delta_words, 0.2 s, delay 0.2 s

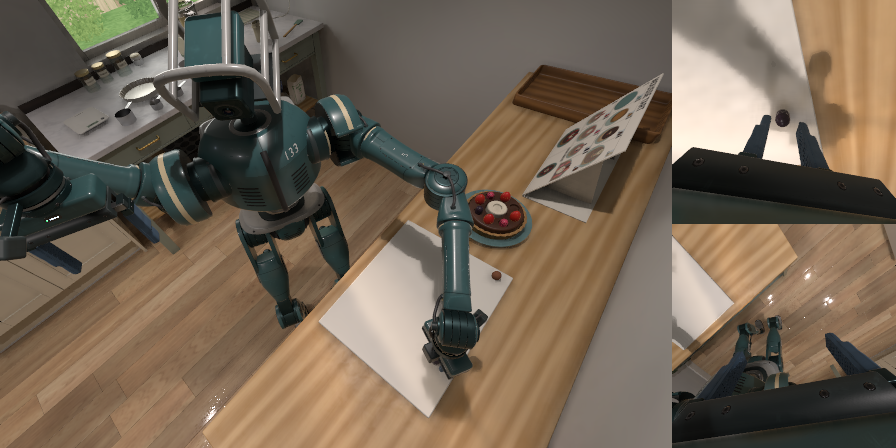R -389 363 253, 0 100 0, -92 0 -40, 110. L 155 779 177, 1 100 0, 33 0 -95, 36. Base. Camera 833, -9 80 60, 99 11 0

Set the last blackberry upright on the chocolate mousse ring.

R right 0 L down 21 tipaway 0 B500500500
